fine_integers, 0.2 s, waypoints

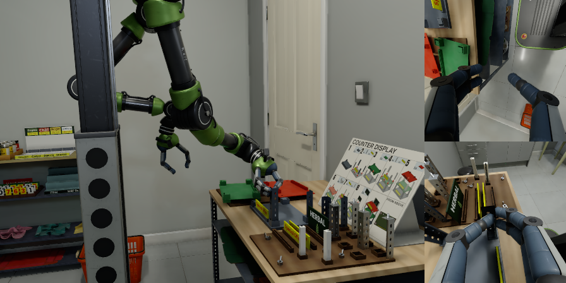R 427 -95 131, -11 -83 -54, -99 9 6, 0, tips 0 -8 144, 12 7 146, -12 6 146. L 156 216 170, 37 -4 -93, -93 6 -37, 42, tips 0 30 146, 12 -29 147, -12 -29 147. Base. Camera 15 -1232 474, 19 97 -14, 98 -19 -3
42750,-9525,13090,15452,-16407,7694,0,0,-845,14406,1152,691,14570,-1152,633,14577,15639,21582,16952,-19591,20894,-4123,4163,0,2987,14569,1151,-2886,14673,-1152,-2886,14672,0,0,0

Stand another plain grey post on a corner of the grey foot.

42722,-9525,12360,15452,-16412,7698,31,0,67,14003,1151,-203,14172,-1151,-333,14106,15625,21568,16958,-19595,20897,-4121,4211,0,3022,14597,1152,-2921,14679,-1152,-2920,14679,10,14,1
